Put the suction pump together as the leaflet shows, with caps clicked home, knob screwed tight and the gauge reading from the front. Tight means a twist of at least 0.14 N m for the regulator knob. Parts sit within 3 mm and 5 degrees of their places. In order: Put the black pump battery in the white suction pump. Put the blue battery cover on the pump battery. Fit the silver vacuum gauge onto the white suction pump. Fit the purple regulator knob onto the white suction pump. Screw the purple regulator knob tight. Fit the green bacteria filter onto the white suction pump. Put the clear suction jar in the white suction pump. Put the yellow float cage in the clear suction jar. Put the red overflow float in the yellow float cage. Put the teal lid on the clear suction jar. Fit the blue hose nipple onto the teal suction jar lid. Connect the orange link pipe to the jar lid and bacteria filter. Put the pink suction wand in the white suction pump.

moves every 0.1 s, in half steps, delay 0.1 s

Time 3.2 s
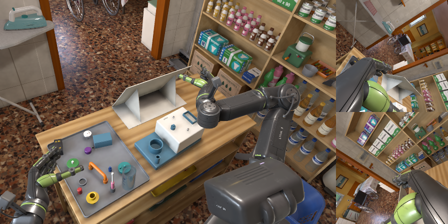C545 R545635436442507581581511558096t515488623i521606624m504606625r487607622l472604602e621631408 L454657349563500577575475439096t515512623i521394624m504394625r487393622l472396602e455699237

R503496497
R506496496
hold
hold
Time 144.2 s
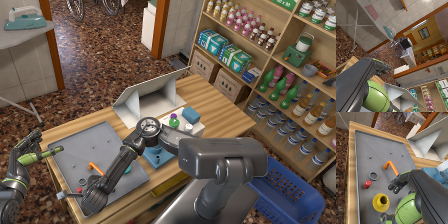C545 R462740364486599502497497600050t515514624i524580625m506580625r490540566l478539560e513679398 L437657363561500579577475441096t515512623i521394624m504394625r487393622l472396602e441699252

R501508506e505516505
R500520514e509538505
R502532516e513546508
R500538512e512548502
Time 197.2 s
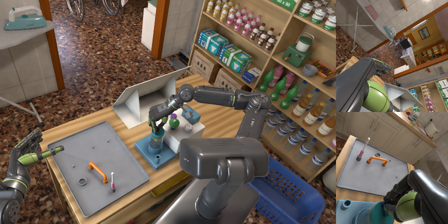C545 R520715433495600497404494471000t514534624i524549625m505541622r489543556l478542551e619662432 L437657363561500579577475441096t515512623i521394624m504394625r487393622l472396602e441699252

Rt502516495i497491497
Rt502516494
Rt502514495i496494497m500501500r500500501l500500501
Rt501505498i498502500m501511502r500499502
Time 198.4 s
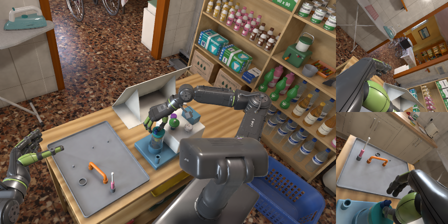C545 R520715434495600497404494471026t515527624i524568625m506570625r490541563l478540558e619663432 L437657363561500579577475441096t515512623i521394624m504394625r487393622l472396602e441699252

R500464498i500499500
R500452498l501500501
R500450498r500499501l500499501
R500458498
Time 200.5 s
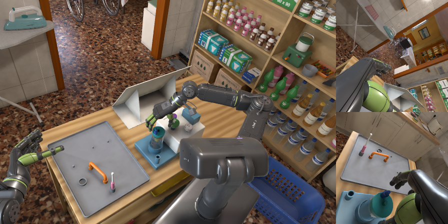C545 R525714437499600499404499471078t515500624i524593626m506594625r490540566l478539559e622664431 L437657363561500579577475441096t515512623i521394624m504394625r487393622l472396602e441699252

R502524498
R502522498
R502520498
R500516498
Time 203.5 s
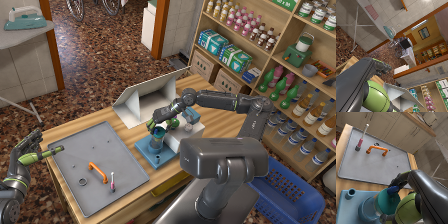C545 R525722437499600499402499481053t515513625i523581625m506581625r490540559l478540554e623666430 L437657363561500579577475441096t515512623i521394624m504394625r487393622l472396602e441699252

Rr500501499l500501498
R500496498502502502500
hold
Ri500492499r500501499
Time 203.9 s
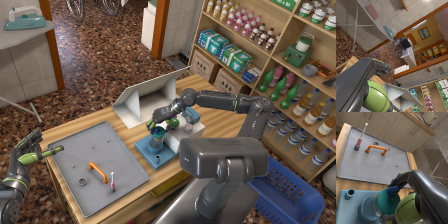C545 R525722437499600500402499483053t515513625i523581625m506581625r490542557l478542551e623666430 L437657364561500579577475441096t515512623i521394624m504394625r487393622l472396602e441699252

hold
R500498498t500509499i500496499m500495499
Rt500501500i499500500m500499500r500499501
Rt500498500i499502500m500502500
Rt500496500i499505500m500505500
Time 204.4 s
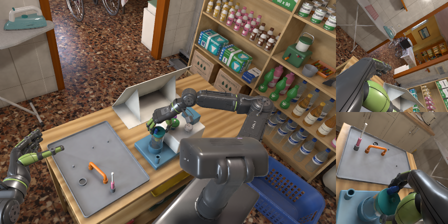C545 R525722437499600500402499483054t515511624i524581625m506581625r490542556l478542551e623666430 L437657363561500579577475441096t515512623i521394624m504394625r487393622l472396602e441699252

Rt500491500i500510500m500511500r500500502l500499501
Rt500491500i500510500r500500502l501497503
Rt500494500i501506500m500505500r500499506l500499504
Ri500501500r500499504l501499503
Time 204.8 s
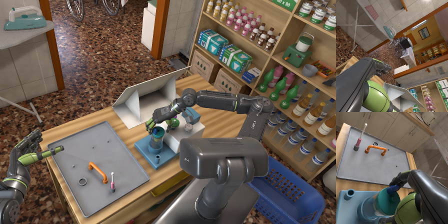C545 R525722437499600500402499483072t515504625i523590625m506591625r490541558l478541552e623666430 L437657363561500579577475441096t515512623i521394624m504394625r487393622l472396602e441699252

R502490498l500500502
R502476498t500501500r500500502l500500503
R500462498l500500503
R500452498r500500502
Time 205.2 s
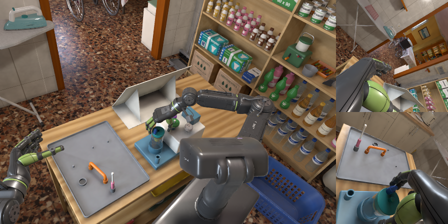C545 R525720437498600500402498483075t515502625i523591625m506592625r490540562l478540556e623666430 L437657363561500579577475441096t515512623i521394624m504394625r487393622l472396602e441699252

R502446498r500500502l501500502e496484499
R500444498r500500502
R500448498
R502458498l500499501
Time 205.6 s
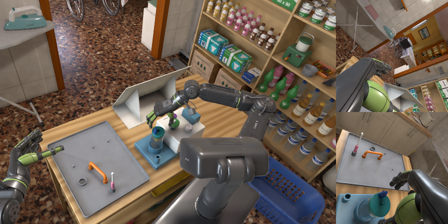C545 R525709437498600500402498483074t515502625i523591625m506592625r490540565l479540559e623664430 L437657363561500579577475441096t515512623i521394624m504394625r487393622l472396602e441699251

R502472498
R500488498
hold
hold
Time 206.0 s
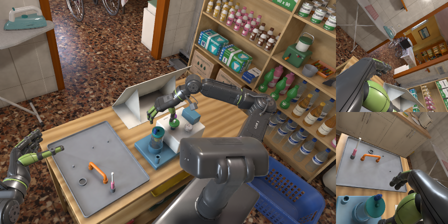C545 R525703437499600500402499483074t515502625i523591625m506592625r490540566l479539560e623663430 L437657363561500579577475441096t515512623i521394624m504394625r487393622l472396602e441699251

hold
R493488493504496503500t500511500i500488500m500488500
R486480486507492505500
R477482479517488512500t500510500i500488500m500488500
R471490476524488519500t500510500i500494500m500493500
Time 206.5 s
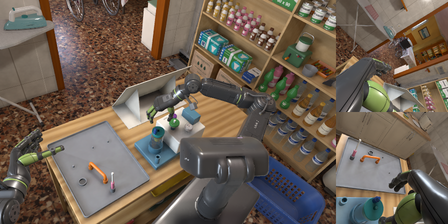C545 R523701436497600502402497480057t515510625i523582625m506583625r490540566l479539560e622662430 L437657363561500579577475441096t515512623i521394624m504394625r487393622l472396602e441699251

R464496469525486522500t500508500i500495500m500495500
R456500464523484521500t500502500i500495500m500495500
R435504457516478516500t500503500
R420510451507474509500t500504499m500497499e422460528
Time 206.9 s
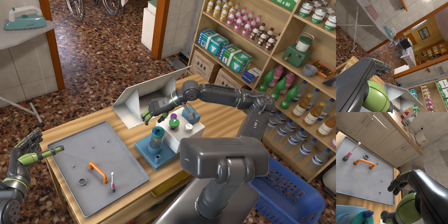C545 R515700431482597519406488468041t515519625i523575625m506575625r490540566l479539560e621661431 L437657363561500579577475441096t515512623i521394624m504394625r487393622l472396602e441699251

R410518448503472504500t500503500m500499500e405458530
R410522448502474502500t500505499i500497499m500497499l500500499e400464525
R412526446500474502500t500499500i501500500m500500501l501500500
R416532446502474502500t500499500
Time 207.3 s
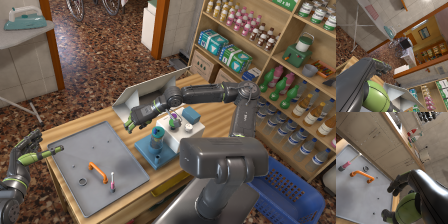C545 R495704420474595518415486450035t515522624i523572625m506572625r490540566l479539560e602653437 L437657364561500579577475441096t515512623i521394624m504394625r487393622l472396602e441699252

R418540449502474502500m500501500
R421546453500476500500
R429550460495480489500
R438552468490482481500e396534492
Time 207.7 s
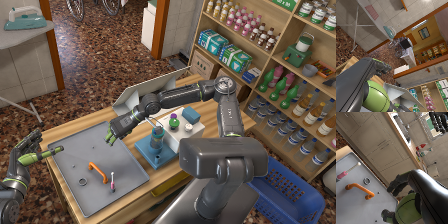C545 R477713409471595513426487434036t515521624i524573625m506572625r490540566l479539560e579654440 L437657363561500579577475441096t515512623i521394624m504394625r487393622l472396602e441699251

R449552475485484474500e399534485
R460554479486488470500e406540479
R468564482487490474500e422552480
R476574483490492483500e434560479
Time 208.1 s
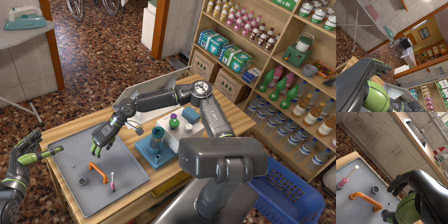C545 R466723404486599503431492428036t515521624i524573625m506572625r490540566l479539560e558662437 L436657363561500579577475441096t515512623i521394624m504394625r487393622l472396602e441699251

R485566490495494491500e458544484
R495550495
R500524498
hold
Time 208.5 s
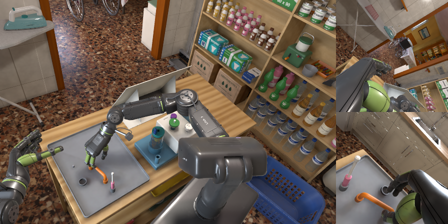C545 R462739400498600497435496424036t515521624i524573625m506572625r490540566l479539560e548671434 L436657363561500579577475441096t515512623i521394624m504394625r487393622l472396602e441699251

hold
R504498503
R504500503
R502510498
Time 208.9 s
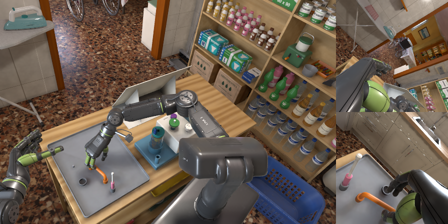C545 R462740400498600497435496424036t515521624i524573625m506572625r490540566l479539560e548672433 L437657363561500579577475441096t515512623i521394624m504394625r487393622l472396602e441699251

R499522494
R499532494500498500500
R501538496
R502536498
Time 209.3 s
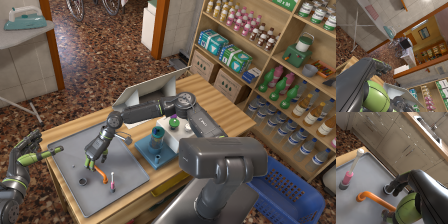C545 R461744399498600497435496424036t515521624i524573625m506572625r490540566l479539560e547675433 L437657363561500579577475441096t515512623i521394624m504394625r487393622l472396602e441699251

R502526498
R502512500
hold
hold
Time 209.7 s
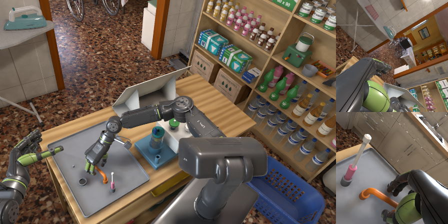C545 R461750399498600497436496424036t515521624i524573625m506572625r490540566l479539560e546679432 L437657363561500579577475441096t515512623i521394624m504394625r487393622l472396602e441699251

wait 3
R506498501
hold
R504498503
hold
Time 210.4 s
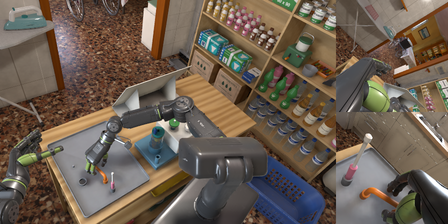C545 R461750399498600497435496424036t515521624i524573625m506572625r490540566l479539560e546679432 L437657363561500579577475441096t515512623i521394624m504394625r487393622l472396602e441699251

hold
Rt500505500i499495500m500496500
hold
Rt500505500i500495500m500496500
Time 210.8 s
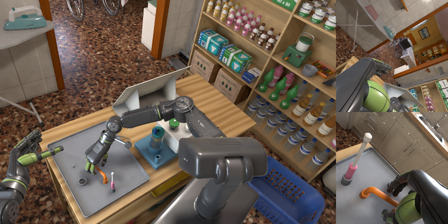C545 R461750400498600497435496424032t515523624i524571625m506571625r490540566l479539560e546679432 L436657363561500579577475441096t515512623i521394624m504394625r487393622l472396602e441699251

Rt500504500i500495500m500496500
Rt500504500i500495500m500496500
Rt500504500i500495500m500496500
Rt500504500i500495500m500496500
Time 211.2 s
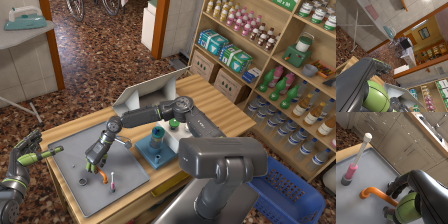C545 R461750400498600497435496424021t515528624i524564626m506566625r490540566l479539560e546679432 L437657363561500579577475441096t515512623i521394624m504394625r487393622l472396602e441699251

Rt500504500i500495500m500496500
Rt500504500i500494500m500496500
Rt500504500i500494500m500496500
Rt500504500i500494500m500496500
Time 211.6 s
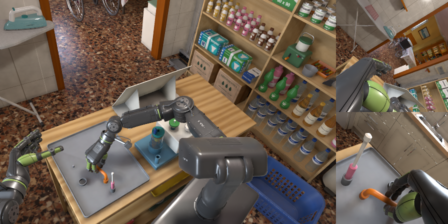C545 R461750400498600497435496424012t515533624i524559626m506561625r490540566l479539560e546679432 L437657363561500579577475441096t515512623i521394624m504394625r487393622l472396602e441699251

Rt500499500i500499499m500496500
Rt500502499i499497499m501500500
Rt501511497i499494498m500498499r500500499l500501499
Rt502519494i498491497m500495497r500500497l500500497
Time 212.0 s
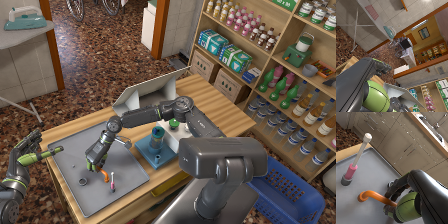C545 R461750399498600497435496424010t515532625i524557626m507559625r490540566l479539560e546679432 L437657363561500579577475441096t515512623i521394624m504394625r487393622l472396602e441699251

Rt502522492i498489496m499491496
R502496498r500500497l501500497
R502490498t503520493i497488496m499491496r500500497l501501497
R502482500
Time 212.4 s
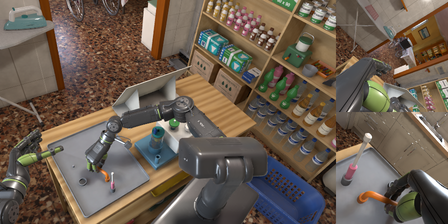C545 R461750399498600497435496424007t514535624i524556626m506559625r490540562l479539556e546679432 L437657363561500579577475441096t515512623i521394624m504394625r487393622l472396602e441699251

R504468501r500500497l500500498e498476502
R504456501i498488495r500500497l500500498e502470502
R502452500
R502460500
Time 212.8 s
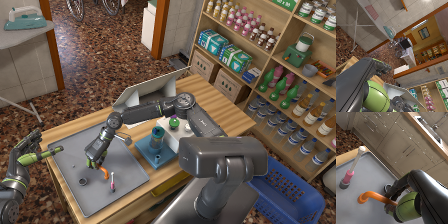C545 R461743399498600497436496424007t514534624i524556626m506558625r491540559l479540553e547674433 L437657363561499579577475441096t515512623i521394624m504394625r487393622l472396602e442698251

R504474501r499501498l500501499
hold
hold
Rr500501499l500501499
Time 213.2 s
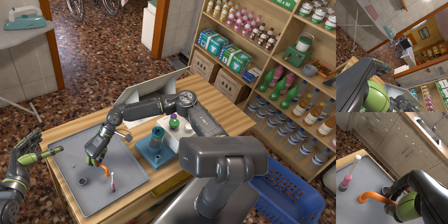C545 R461739400498600497435496424007t514534624i524556626m506558625r490541557l479541552e548672433 L437657363561500579577475441096t515512623i521394624m504394625r487393622l472396602e442698251

R502496500
R508482501500506502500
R515466506501512504500t504521493r500502499
R524456513505520511500
R532452516508524519500e560446520
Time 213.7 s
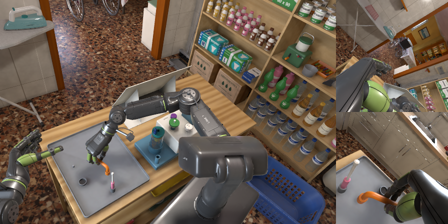C545 R463735401495600498431495428007t515534624i524556626m506558625r490542556l478542551e550669435 L436657363561499579577475441096t515512623i521394624m504394625r487393622l472396602e442698251

R536452517509526523500
R538454517509528525500
R538454517507526523500
R538456517504524519500e557446499
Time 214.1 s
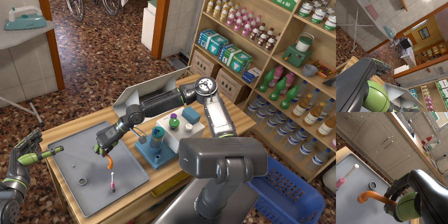C545 R469725405479597507419487442007t515534625i525556626m506558625r490543556l478542551e564656438 L437657363561500579577475441096t515512623i521394624m504394625r487393622l472396602e441699251

R542456518500528514500e566480505
R547450524498532512500e581512511
R552446531497536508500
R554446533494538503500
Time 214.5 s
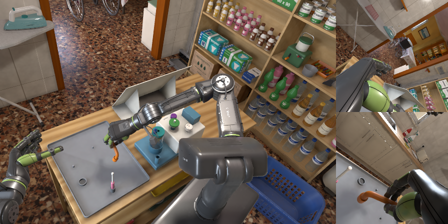C545 R477716409471595512412479457007t515534625i525556626m506558625r490543556l478542551e580651439 L436657363561499579577475441096t515512623i521394624m504394625r487393622l472396602e441699251

R556448534492538503500
R554452533494538503500
R554456533494538501500
R556460534494536501500
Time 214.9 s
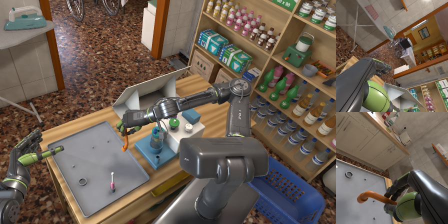C545 R490704418472595516404474488007t515534625i525556626m506558625r490543556l478542551e597653438 L437657363561500579577475441096t515512623i521394624m504394625r487393622l472396602e441699251

R556462534494536501500
R556464534494538501500
R556468534496538501500
R556472534496538503500
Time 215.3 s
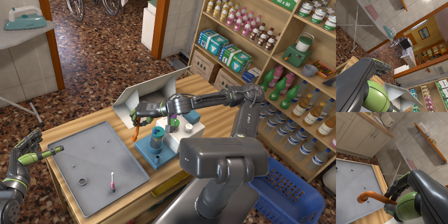C545 R502697425476595519405472517007t515534625i525556626m506558625r490543556l478542551e610656435 L437657363561500579577475441096t515512623i521394624m504394625r487393622l472396602e441699251

R554476533496536503500
R554480533496536501500
R554484533496538501500
R554488533496538501500
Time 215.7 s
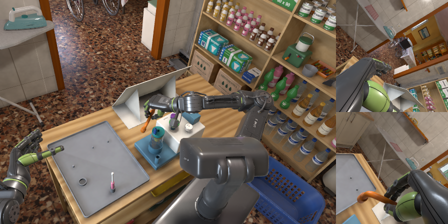C545 R514692433478595522414471542007t515534625i525556626m506558625r490543556l478542551e619660431 L437657363561500579577475441096t515512623i521394624m504394625r487393622l472396602e441699251

R552492533492536499500t505521492
R546496530486534496500
R543502528483532492500
R537506525479530489500
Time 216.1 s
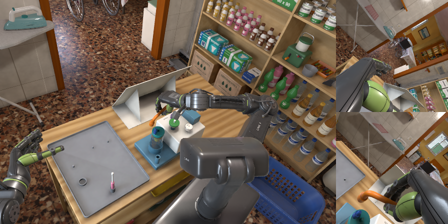C545 R524691439484597520427475563007t515535625i525556626m506558625r490543556l478542551e625663429 L437657363561500579577475441096t515512623i521394624m504394625r487393622l472396602e441699252

R533512525477528489500
R531516522479528489500
R528522518485522490500
R521528511493514495500
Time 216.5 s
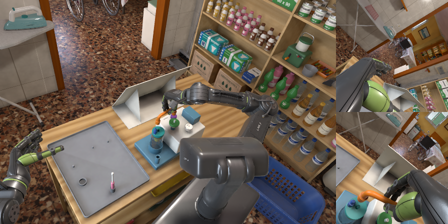C545 R532695445495600505443493582007t516535624i525556626m506558625r490543556l478542551e625663429 L437657363561500579577475441096t515512623i521394624m504394625r487393622l472396602e441699252

R511528506498506498500
R506524501
R502516498
R501514496
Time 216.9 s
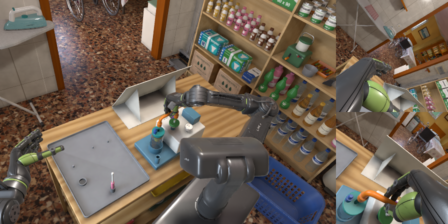C545 R534700446497600504446495584007t516535624i525556626m506558625r490543556l478542551e626665428 L437657363561500579577475441096t515512623i521394624m504394625r487393622l472396602e441699251

R501510496
hold
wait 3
R500498498
hold
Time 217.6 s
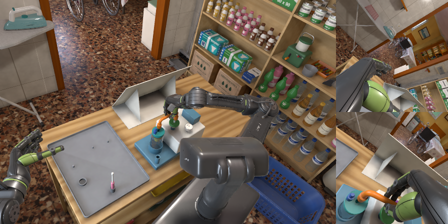C545 R534702446497600504446495584007t516535624i525556626m506558625r490543556l478542551e626665428 L437657363561500579577475441096t515512623i521394624m504394625r487393622l472396602e441699252

R501498496
hold
Rt503520492
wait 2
R500500498500498500500
R500500498498494500500
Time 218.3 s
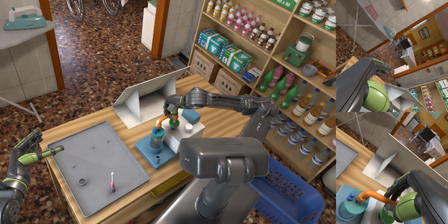C545 R534702446497600504446495584007t515535624i525556626m506558625r490543556l478542551e626665428 L437657363561500579577475441096t515512623i521394624m504394625r487393622l472396602e441699252

R500502498498494500500
R500504498498494500500
R502504498
R502504498
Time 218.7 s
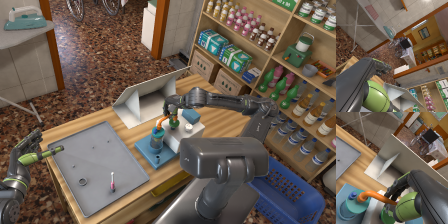C545 R534703446497600502443496582007t515535624i525556626m506558625r490543556l478542551e626666428 L437657363561500579577475441096t515512623i521394624m504394625r487393622l472396602e441699252

R503508496
R501510496
R500510498
R502510498
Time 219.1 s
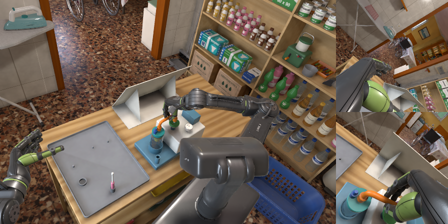C545 R534705445497600502442497582007t515535624i525556626m506558625r490543556l478542551e627666428 L437657363561500579577475441096t515512623i521394624m504394625r487393622l472396602e441699252

R502506498
hold
hold
R500500498
